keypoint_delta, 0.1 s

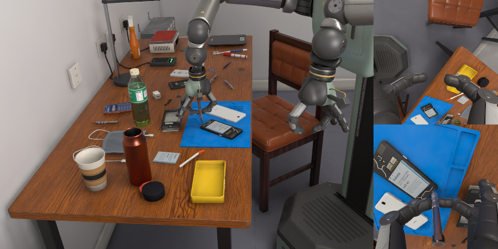R -7 702 1306, 0 100 3, -99 1 -12, 5, tips 0 -13 129, 23 81 144, 0 10 131, -23 81 144. L 266 553 884, -17 98 -8, -91 -18 -37, 26, tips 0 23 129, 23 -102 129, 0 -21 131, -23 -102 129. Base. Camera 770, -4 49 87, 100 8 0

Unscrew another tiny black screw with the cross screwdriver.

R500506500495501500505501501t500521484i500501500m500467468r500501500 L500500500496499498504501502t500501500i500500500m500500500 B500500500
